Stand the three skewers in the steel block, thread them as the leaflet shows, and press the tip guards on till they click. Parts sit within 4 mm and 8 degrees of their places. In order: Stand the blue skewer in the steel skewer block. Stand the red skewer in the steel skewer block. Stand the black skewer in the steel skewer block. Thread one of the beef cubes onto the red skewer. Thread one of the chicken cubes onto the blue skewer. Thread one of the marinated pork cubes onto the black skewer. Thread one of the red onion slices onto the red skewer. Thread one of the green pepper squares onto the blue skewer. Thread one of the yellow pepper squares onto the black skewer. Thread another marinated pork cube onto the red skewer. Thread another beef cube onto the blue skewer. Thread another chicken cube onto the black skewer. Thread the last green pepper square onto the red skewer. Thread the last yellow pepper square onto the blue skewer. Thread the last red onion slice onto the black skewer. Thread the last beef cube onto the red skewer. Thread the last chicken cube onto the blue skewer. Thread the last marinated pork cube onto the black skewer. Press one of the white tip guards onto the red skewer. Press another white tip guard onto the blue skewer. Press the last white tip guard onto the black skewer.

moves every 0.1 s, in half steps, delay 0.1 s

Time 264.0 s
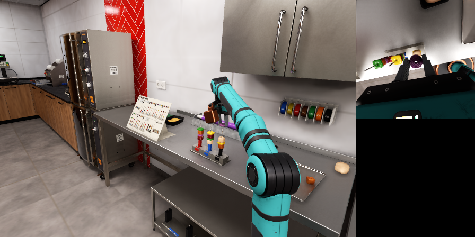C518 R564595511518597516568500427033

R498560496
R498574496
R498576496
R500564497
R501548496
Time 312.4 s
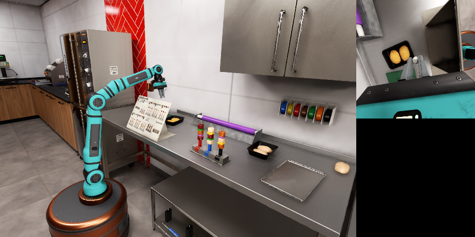C518 R469587659521595479429500430015

R588458331
R588466331
R588474328
R588480328
R588486328
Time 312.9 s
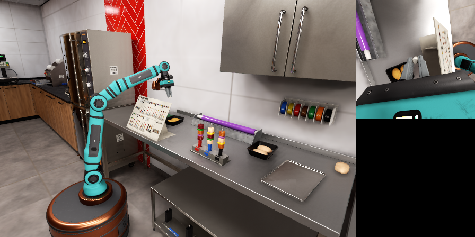C518 R488579625521595479429500430015

R589492326
R591498327
R591504327
R589508329
R589512329
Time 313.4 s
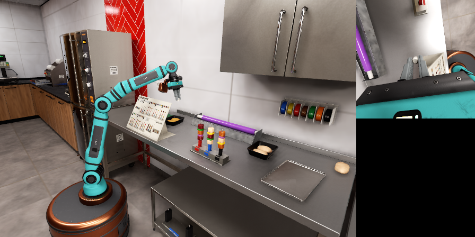C518 R503578596521595479429500430015

R589518329
R591524330
R591530333
R591532333
R588534338
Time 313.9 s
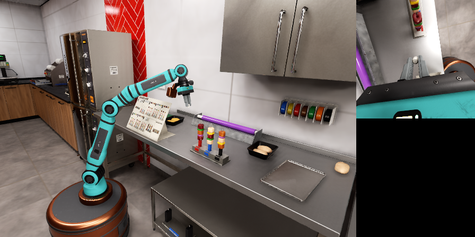C518 R522583562521595479429500430015

R579534351
R566536374
R546536411
R526536447
R511526476
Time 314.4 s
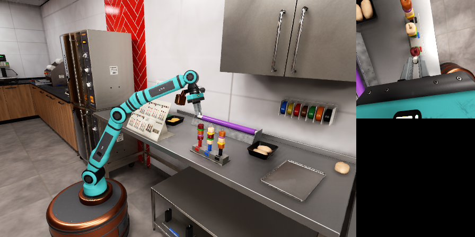C518 R534590540521595479429500430015

hold
hold
hold
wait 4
R493496502
R492496504
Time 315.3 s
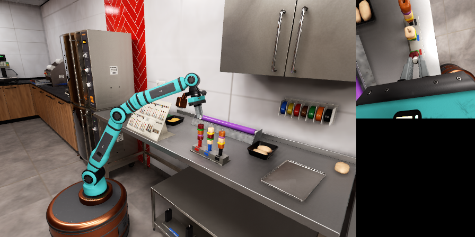C518 R535592538522595478429500430015

hold
R495496504
hold
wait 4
R506500502
R512502504
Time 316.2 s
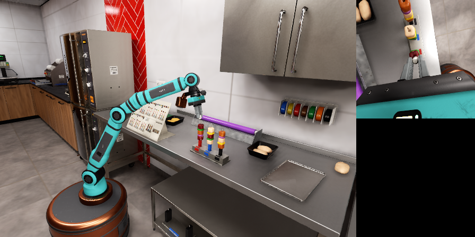C518 R534592539522595478429500430015

R514508505
R508514503
R502518501
R497520500
R497520500
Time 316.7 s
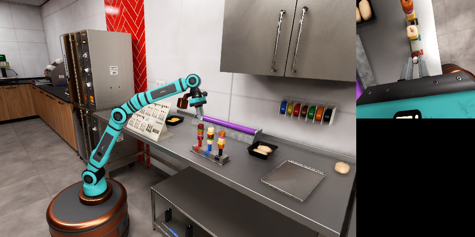C518 R537595539522595478429500430015

R497520500
hold
hold
hold
hold
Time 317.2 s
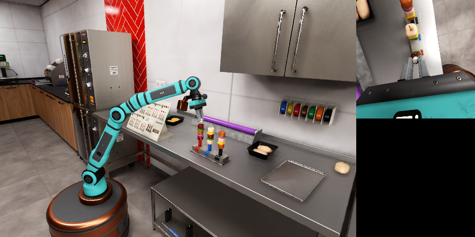C518 R537598539522595478429500430015

R497496500
hold
hold
hold
R496498502500500500521
hold
